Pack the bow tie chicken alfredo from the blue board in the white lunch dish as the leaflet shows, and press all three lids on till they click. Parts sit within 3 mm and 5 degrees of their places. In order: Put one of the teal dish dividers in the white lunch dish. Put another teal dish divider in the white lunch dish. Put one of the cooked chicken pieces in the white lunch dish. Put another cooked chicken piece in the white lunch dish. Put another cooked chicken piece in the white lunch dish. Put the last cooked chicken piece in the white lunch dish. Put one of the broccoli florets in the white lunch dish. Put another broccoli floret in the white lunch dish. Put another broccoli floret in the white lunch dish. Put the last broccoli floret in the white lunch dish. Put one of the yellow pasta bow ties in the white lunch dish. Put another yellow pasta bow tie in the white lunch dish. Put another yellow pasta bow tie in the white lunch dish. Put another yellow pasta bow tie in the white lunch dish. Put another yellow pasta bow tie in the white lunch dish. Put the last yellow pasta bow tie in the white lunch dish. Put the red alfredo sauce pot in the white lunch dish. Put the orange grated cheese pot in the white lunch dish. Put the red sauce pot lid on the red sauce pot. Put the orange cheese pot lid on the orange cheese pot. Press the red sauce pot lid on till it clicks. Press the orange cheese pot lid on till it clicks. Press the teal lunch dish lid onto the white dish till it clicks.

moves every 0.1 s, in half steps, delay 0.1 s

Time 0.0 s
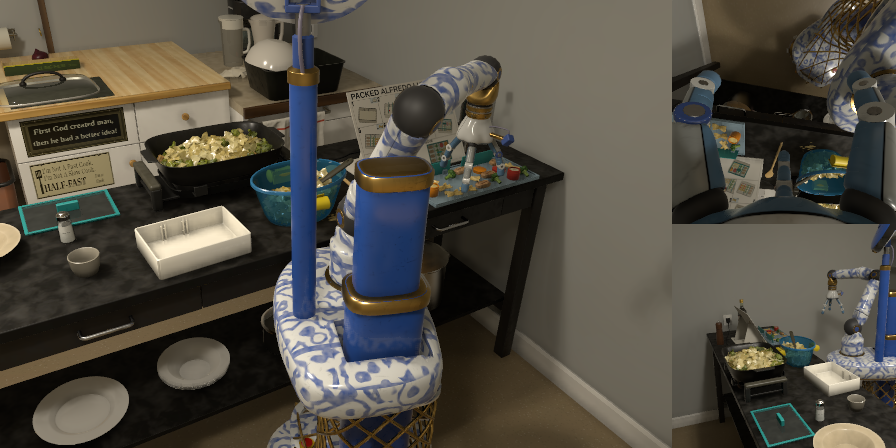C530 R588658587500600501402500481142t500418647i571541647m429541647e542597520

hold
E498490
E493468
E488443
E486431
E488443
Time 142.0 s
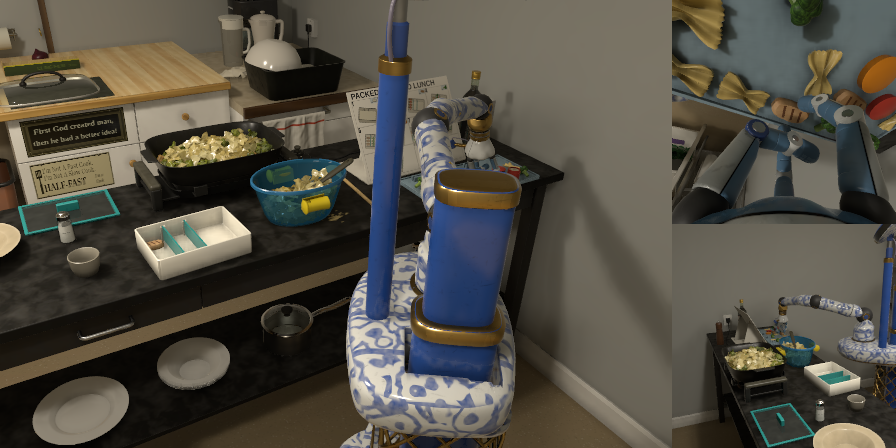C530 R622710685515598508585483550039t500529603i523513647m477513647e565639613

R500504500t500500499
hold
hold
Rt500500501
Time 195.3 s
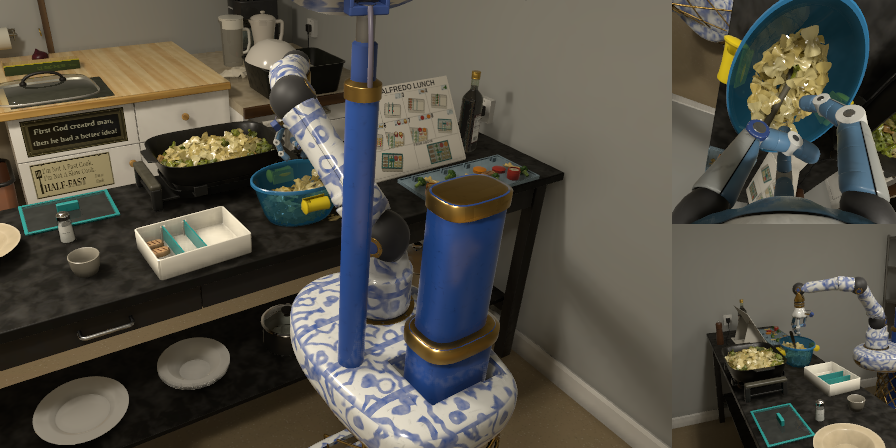C530 R490669641500600500460500592042t500529602i525514647m475515647e489602560

B514428433
B514428432
B514428433
B514430435
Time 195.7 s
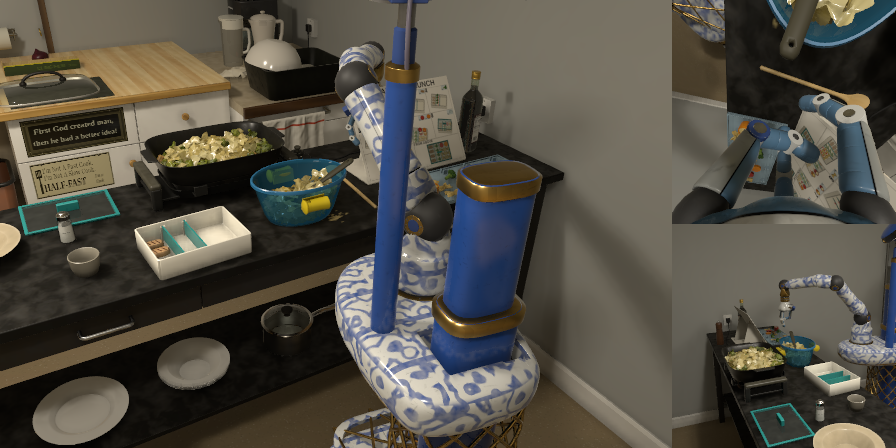C530 R542669667500600500479500598041t500529602i525514647m475515647e525602588

B513433437
B513436440
B512441445
B511446449
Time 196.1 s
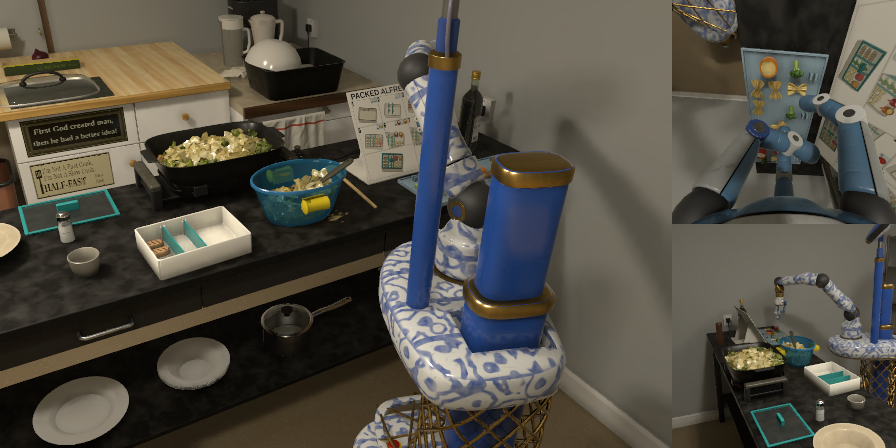C530 R592669682500600500497500600041t500529602i525514647m475515647e561602607

B510452454
B509459461
B508466468
B507473475
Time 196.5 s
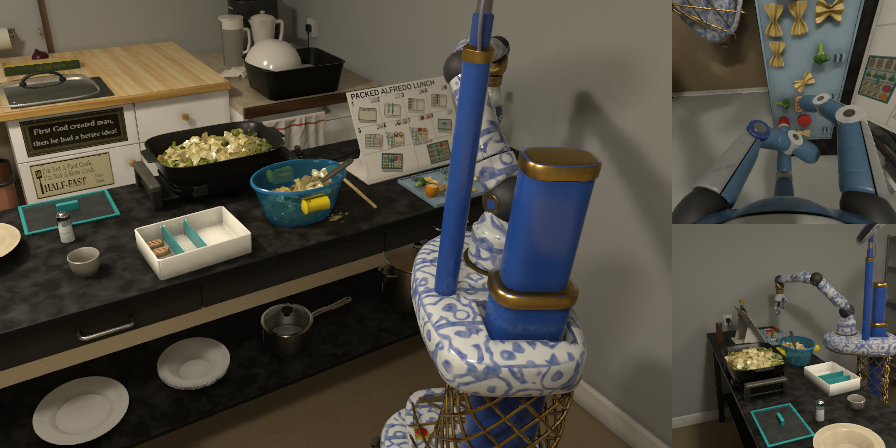C530 R626669687500600500508500600042t500529602i525514647m475515647e587602616

B505481482
B502489490
hold
hold
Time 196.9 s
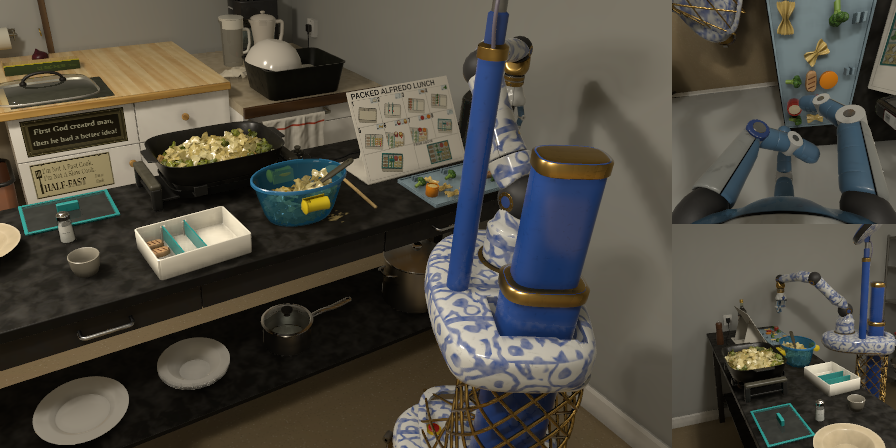C530 R637669687500600500512500599041t500529602i525514647m475515647e595602618

hold
hold
hold
hold
R502524514496518501500
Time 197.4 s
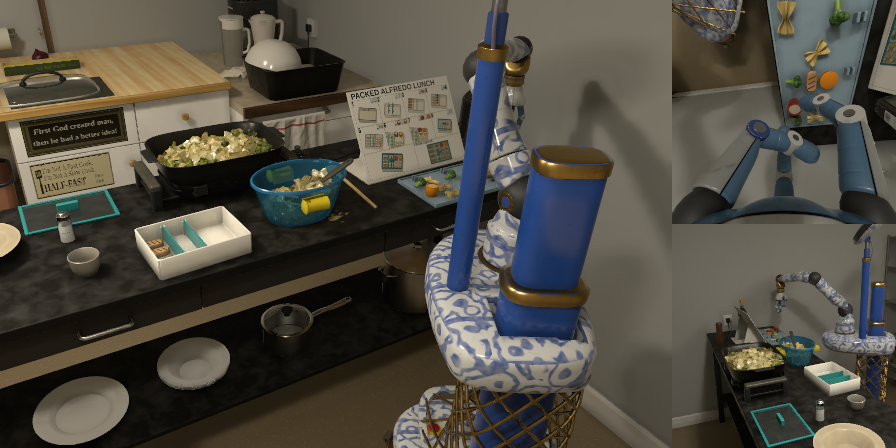C530 R636669687500600500512500599042t500529602i525514647m475515647e594602618

R504546528494538502500
R506560536490554503500
R505560534490562503500
R505558532491564505500
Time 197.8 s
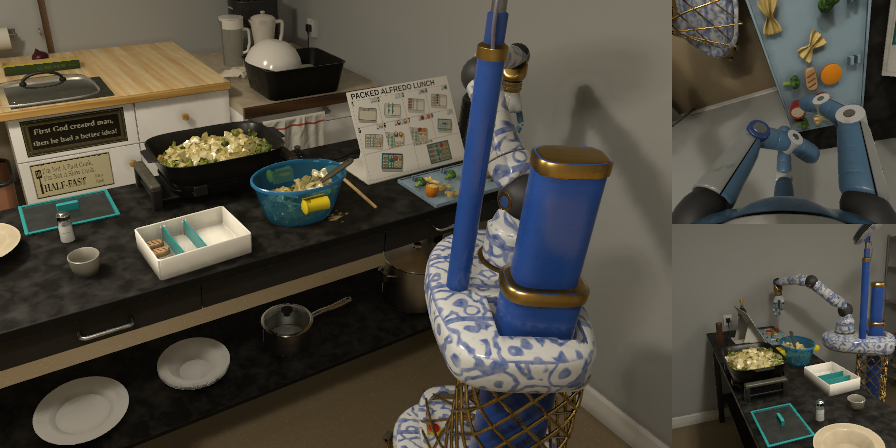C530 R637680694497600493546507589041t500529602i525514647m475515647e597613628

R503556532491562507500
R505558534492562508500e530560541
R505560534494560508500
R504550528498546507500
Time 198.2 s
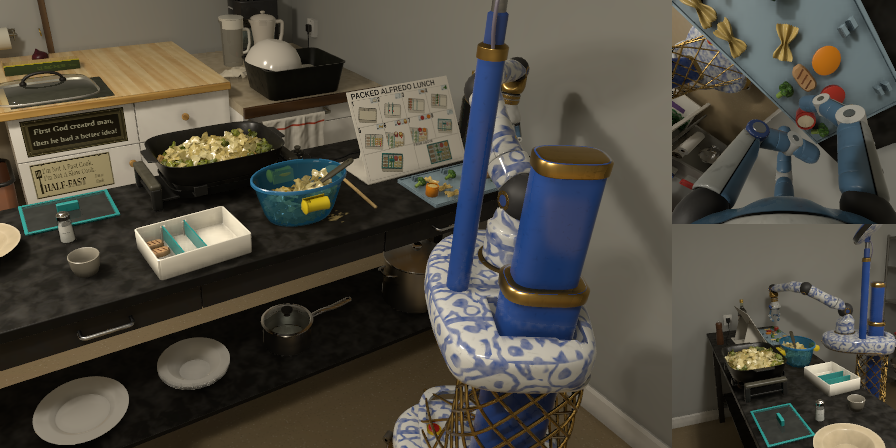C530 R638692701488599490579515559041t500529602i525514647m475515647e603625637

R503536520499530504500
R503518510501514502500
R501506504
R500500500
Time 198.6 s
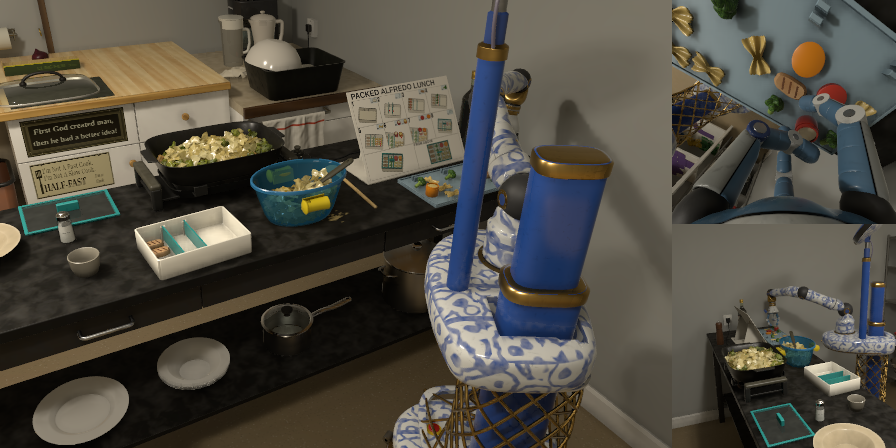C530 R638697703485598491586518548041t500529602i525514647m475515647e606629639

hold
hold
hold
hold
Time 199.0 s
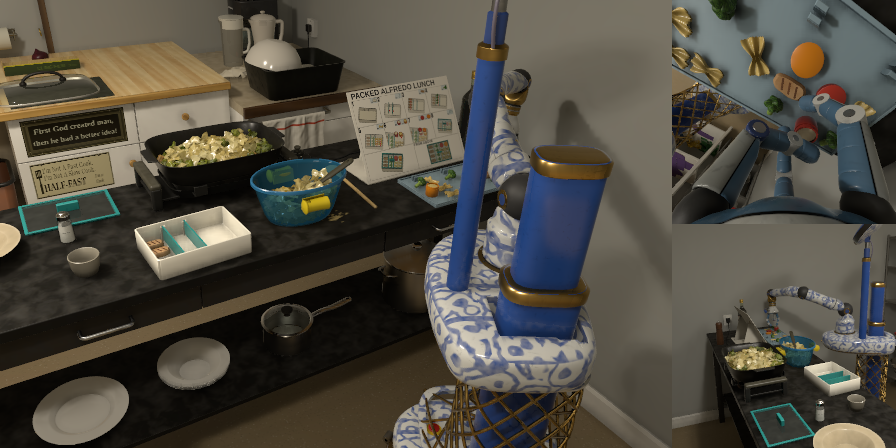C530 R638697703485598491586517548041t500529602i525514647m475515647e606629639

hold
R502498499
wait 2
R500500500
R501502502
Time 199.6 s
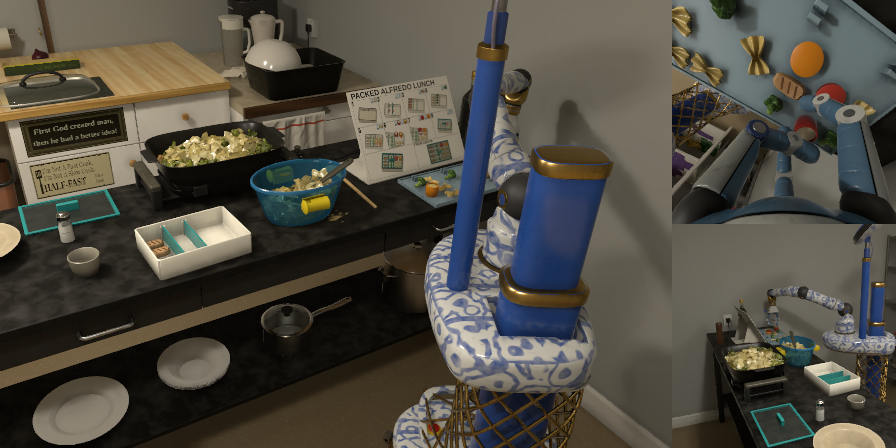C530 R638697703485598491586517548042t500529602i525514647m475515647e606629639

R498514507504502493500
R495526512510502483500
R493538512513500480500t500499499
R494544510511498480500t500499500
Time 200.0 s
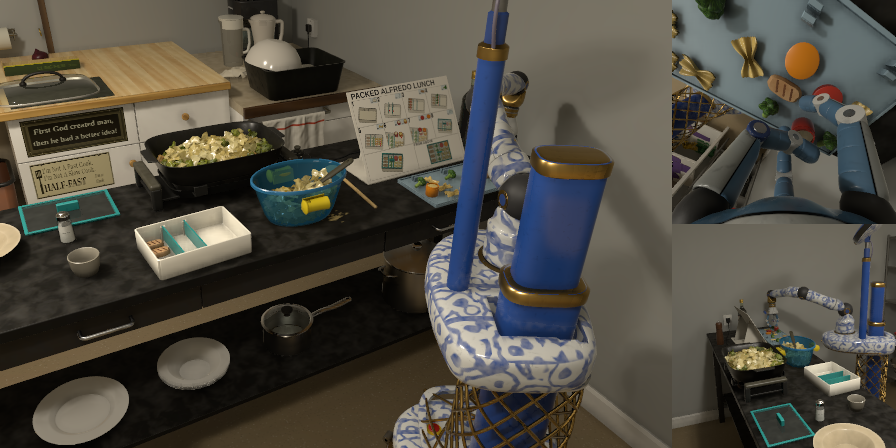C530 R637702706494600497587507548041t500529602i525514647m475515647e600629638

R497540505506500486500t500500501
R499532502
R502524499
R502520499e497514505
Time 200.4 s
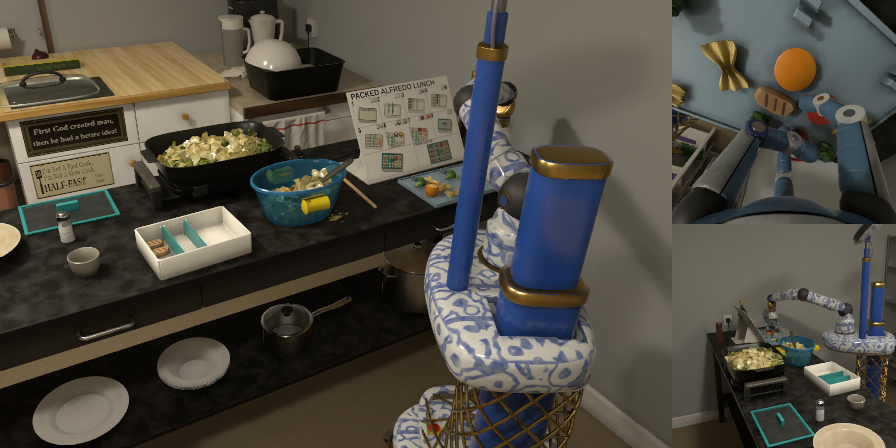C530 R637709707500600500588500548041t500529603i525514647m475515647e596632638

R498510499497500505500t500500499e504514505
R493500498496500509500e512506505
R495496497495500512500
R495498497495500512500
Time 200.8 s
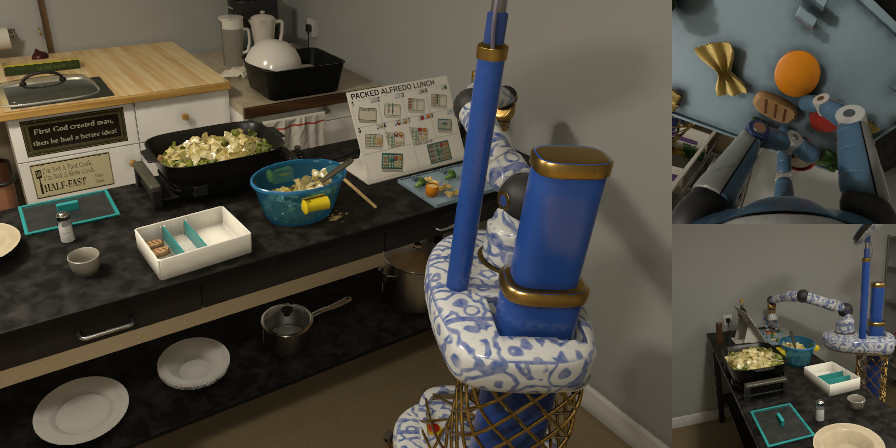C530 R637711706496600498588505548041t500529602i525514647m475515647e598633640

R495500497494498510500
R495500497494500510500t500500501
R495498497495500512500
R495498497494500510500t500500499
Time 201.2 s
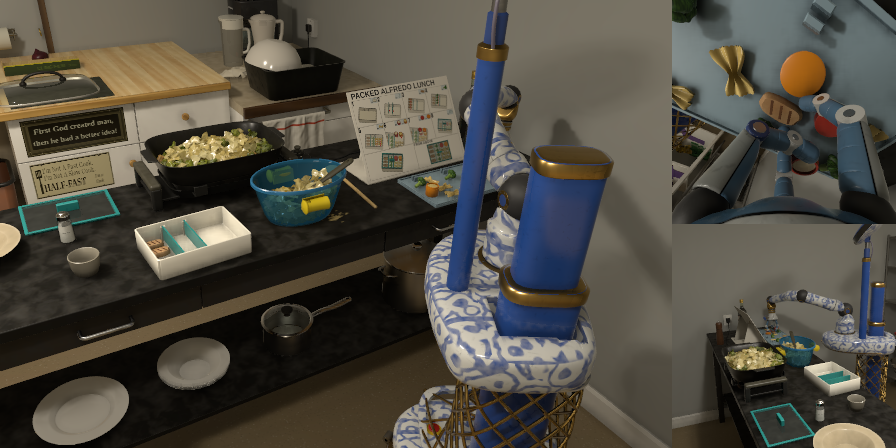C530 R635711705489599494587513548041t500529602i525514647m475515647e602634641

R495498497496500507500
Rt500500499
Rt500500501
R500500500
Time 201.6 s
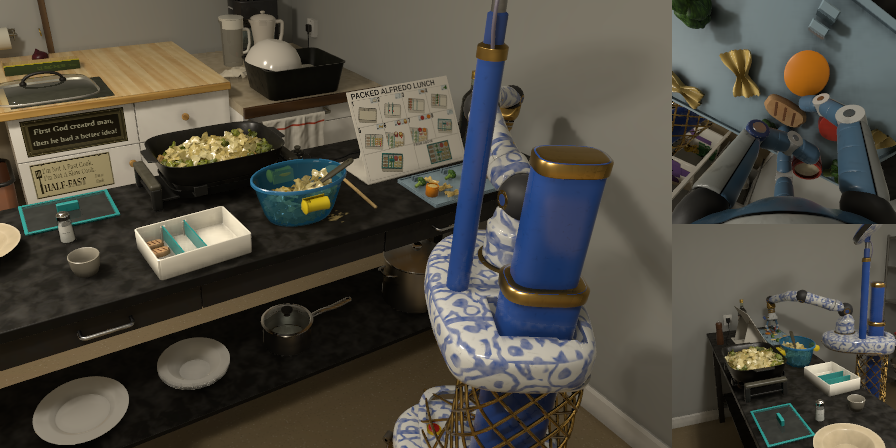C530 R635711705484598491586518548041t500529601i525514647m475515647e604635641

hold
hold
Rt500500499i498499501m502498501
hold
hold
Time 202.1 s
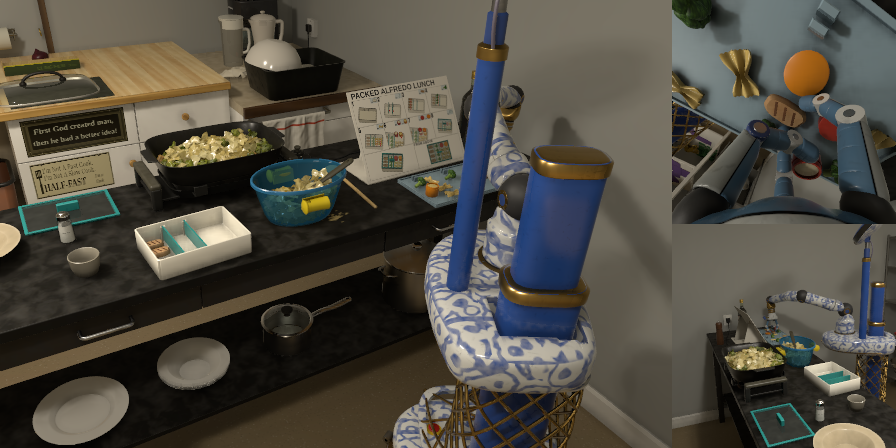C530 R635711705484598491586518548040t500529602i524514647m476514648e604635641

Rt500500501i498499501m503498500
Ri497499500m504498500
Ri497498500m504498499
Ri496498499m504498499
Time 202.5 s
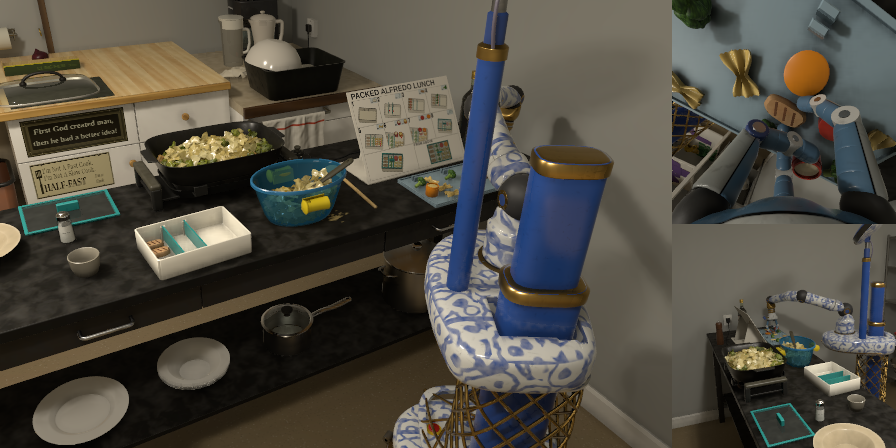C530 R635711705484598491586518548035t500529603i521512648m479512648e604635641

Rt500500499i496498499m505498499
Ri496498499
hold
Rt500500501
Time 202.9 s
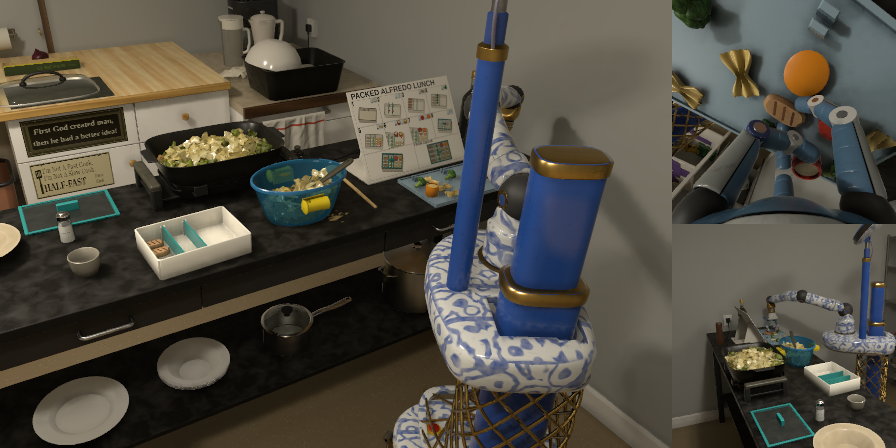C530 R635711705484598491586518548034t500529602i521511648m481510648e604635641

Ri496500499
R500494500
R497464497500496500500
R494430493500490500500
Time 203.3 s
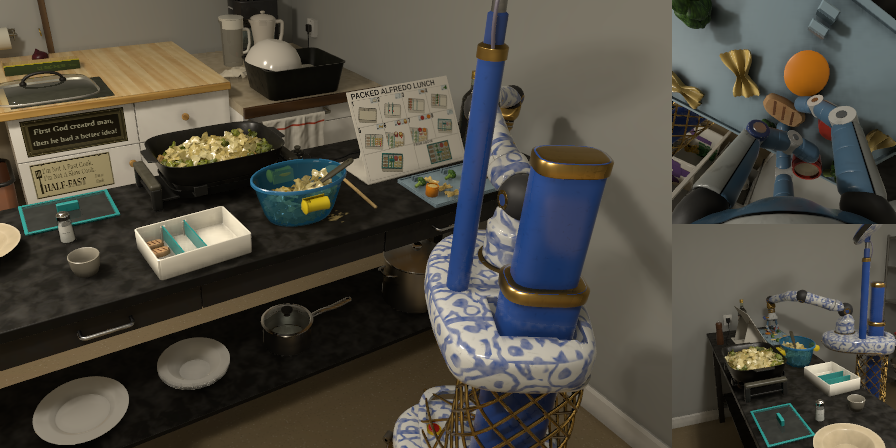C530 R635710705484598491586518548033t500529603i520511648m481510648e604633641

R483410484500470500500
R474408474500450500500
R467412466500434500500e471450471
R465418464498428501500e469456469
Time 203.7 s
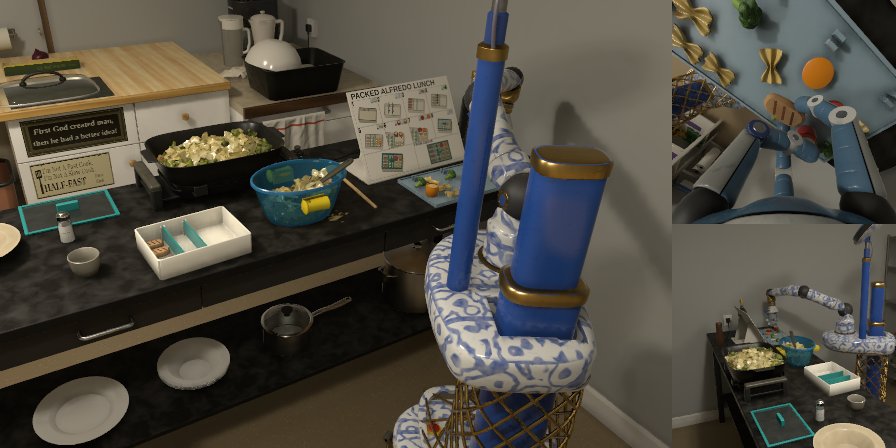C530 R631691701487599489571517569033t500529603i520511648m481510648e600623635

R463420465498426501500e472456466
R464418462498424501500e473452462
R464418462498428501500
R464420462498434499500
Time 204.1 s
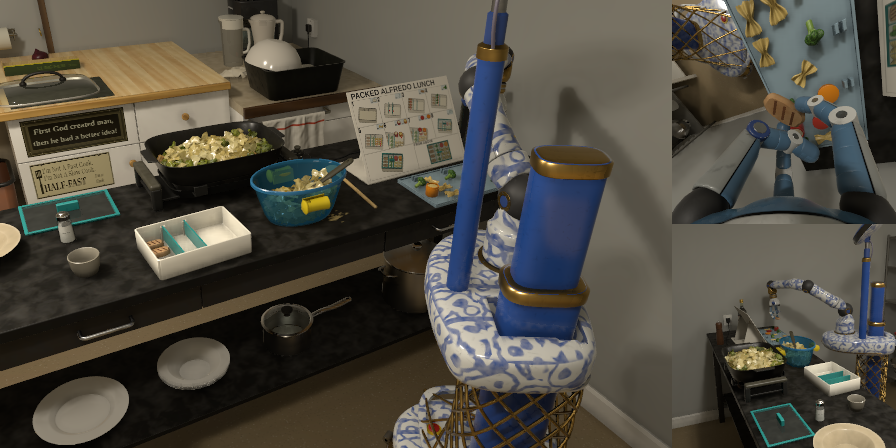C530 R622672692496599484519517597033t500529603i520511648m481510648e594612627

R470436469498450499500
R477452477498468501500
R489474489498484501500
hold
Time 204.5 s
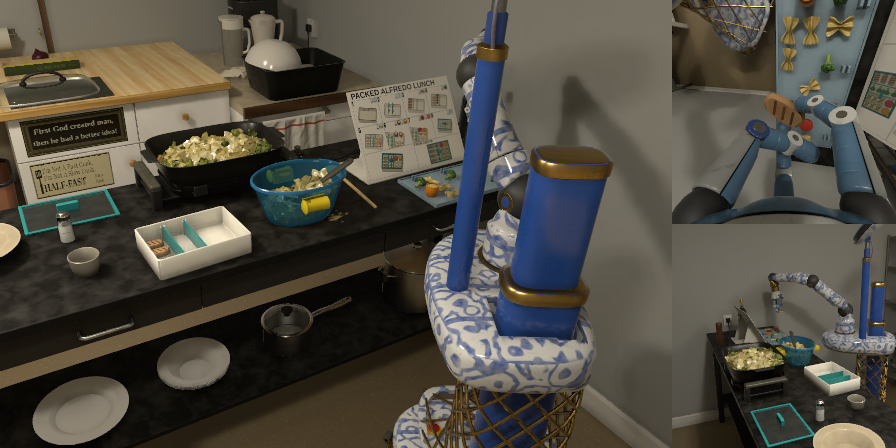C530 R618662687501599483494517598033t500529603i520511648m481510648e592606621

hold
hold
hold
hold
B500502503
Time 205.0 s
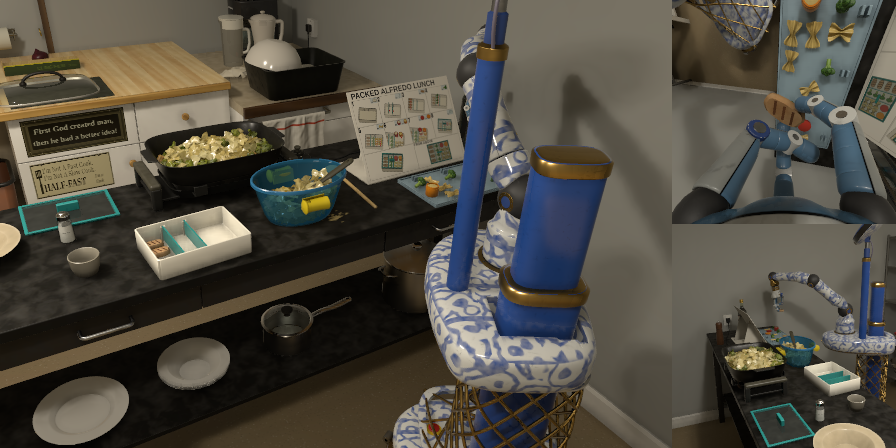C530 R618661687501598482494518598033t500529603i520511648m481510648e592606621

B499507510
B497513517
B496518524
B495523532
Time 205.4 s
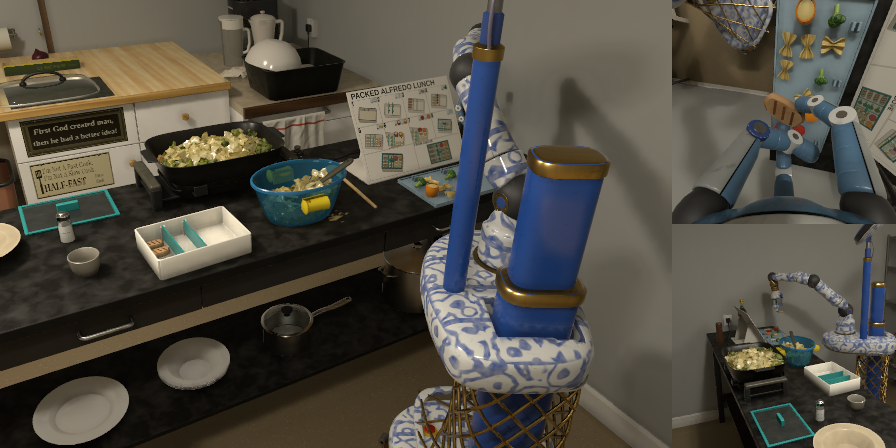C530 R607661686502598483489518598033t500529603i520511648m481510648e583606619

B494528539
B493532544
B492536549
B491540555
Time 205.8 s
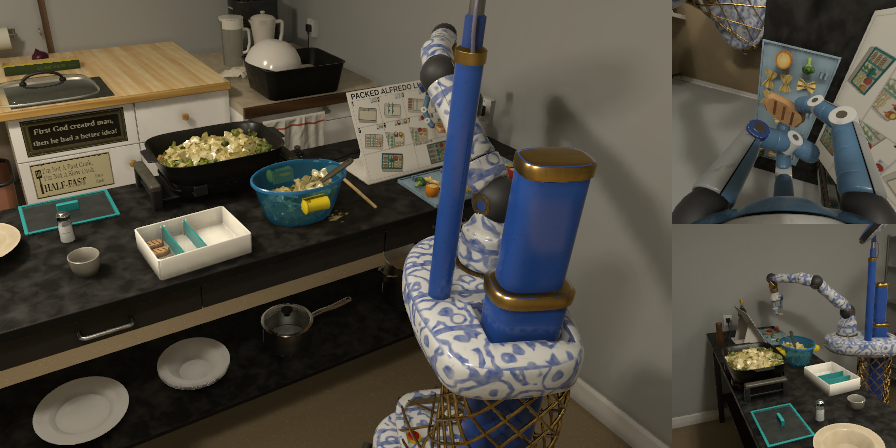C530 R576662681504598483477518596033t500529603i520511648m481510648e561606611

B490543560
B489545563
B488548566
B488550568
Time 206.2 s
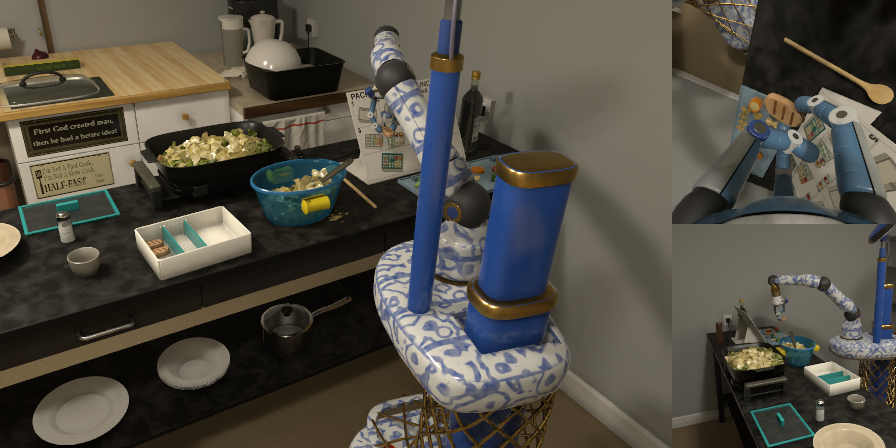C530 R533662667507598484460518590033t500529603i520511648m481510648e532606596

B488551570
B488550569
B488551570
B488551570
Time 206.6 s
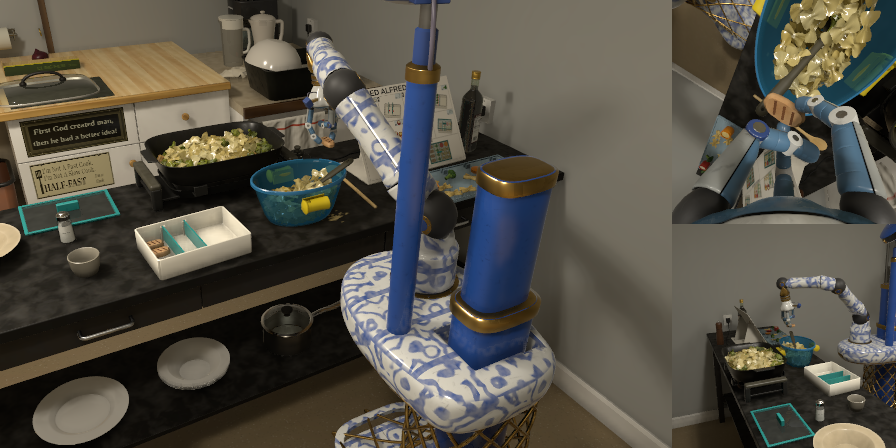C530 R483662639511598486440518578033t500529603i520511648m481510648e502606573

B488549568
B488547564
B489545561
B491541557
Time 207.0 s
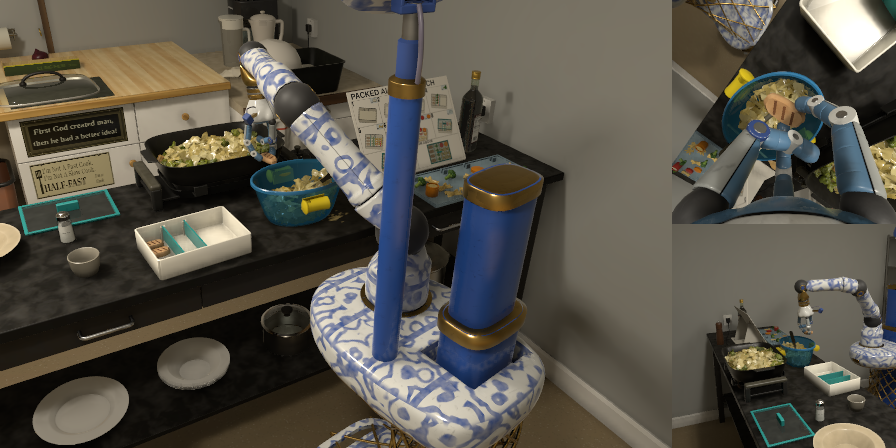C530 R453661611513598488428518567033t500529603i520511648m481510648e479606545

B491538553
B492535548
B493531542
B495526536
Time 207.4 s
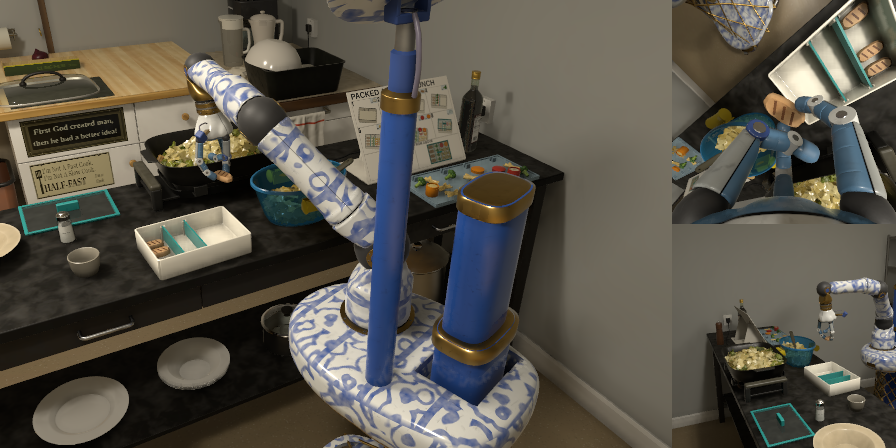C530 R430661584515598490419518556033t500529603i520511648m481510648e466606522

B496521529
B497517522
B498511515
B499505508
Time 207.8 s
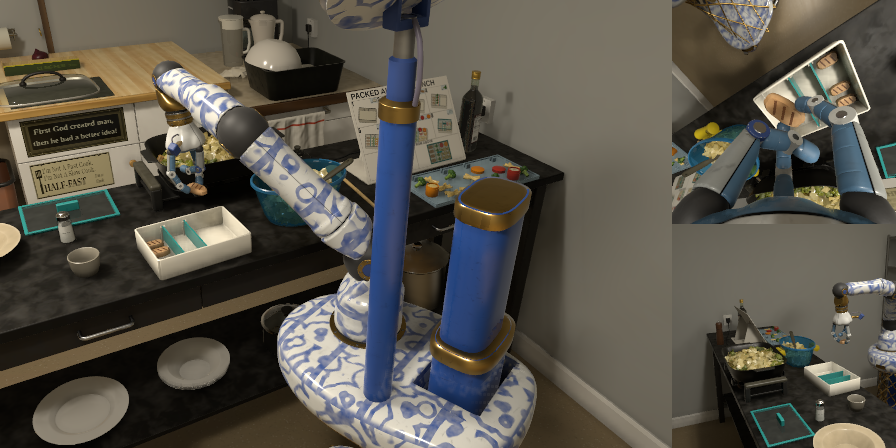C530 R421661570515598491415518550033t500529603i520511648m481510648e460606511

R500500503
hold
hold
hold
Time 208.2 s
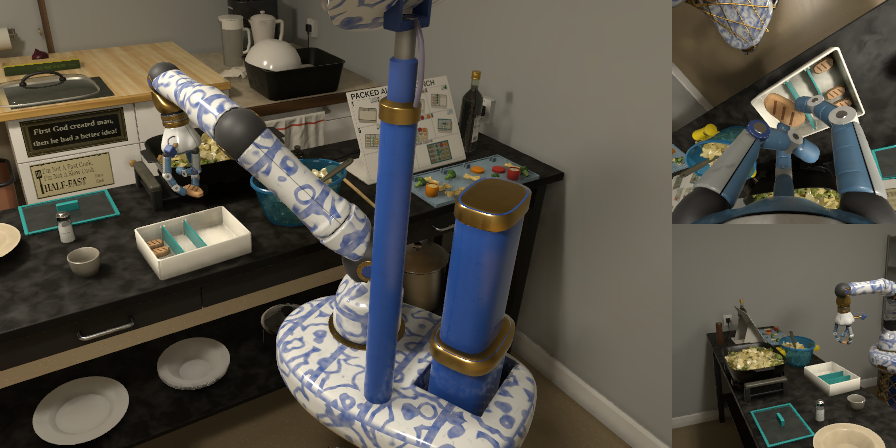C530 R420662569515598491415518550033t500529603i520511648m481510648e460606510

hold
R486522501503482505500
R472546502504464511500
R465556502506450515500
R465556502506442518500
